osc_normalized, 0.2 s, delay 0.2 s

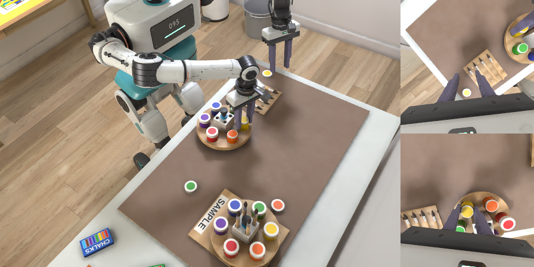R 509 -16 840, -1 0 -100, -21 -98 0, 39. L 465 238 913, 16 -6 -98, -37 -93 0, 50. Base. Camera 1004 -636 1790, -47 39 -79, 70 72 -6

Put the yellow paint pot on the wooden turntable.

[0.000, -0.001, -0.006, 0.000, 0.000, 0.000, 0.24, 0.000, 0.000, 0.000, 0.000, 0.000, 0.000, 0.23, 0.000, 0.000, 0.000]
